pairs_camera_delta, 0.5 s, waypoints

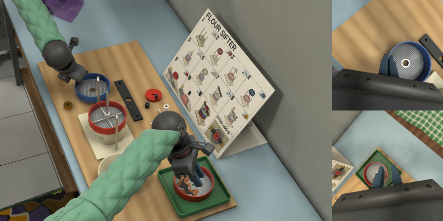R 90 187 1489, 40 69 61, -19 71 -68, 20. L -301 -108 1877, 17 32 93, 85 43 -30, 2. Base. Camera 1369, 7 -68 -73

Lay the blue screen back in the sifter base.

R: position x=+0 y=+0 z=+0 rotation rx=+0.3 ry=+0.2 rz=-0.2 | L: position x=+11 y=-68 z=-85 rotation rx=+0.0 ry=+0.0 rz=-0.4 grip=-2 | base forward=+0 left=+0 turn_left=+0.0
